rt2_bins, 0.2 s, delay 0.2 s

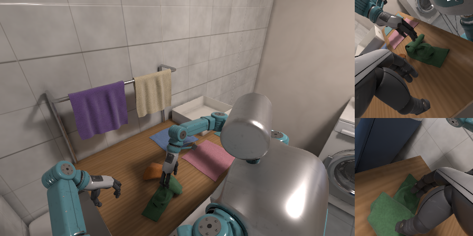R 427 59 92, 1 -3 -100, -22 98 -4, 65, tips 15 7 125, 21 87 126, 4 87 125. L 517 318 143, 0 1 -100, 18 98 0, 50, tips 15 -14 124, 21 -79 126, 4 -79 125. Base. Camera 30 456 762, 57 -64 -51, -75 -66 -1

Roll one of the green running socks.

0 132 112 126 145 132 122 80 128 128 128 128 128 128 128 128 128 128 128 128 128 128 128 121 128 128 128 128 128 128 128 128 128 128 128 128
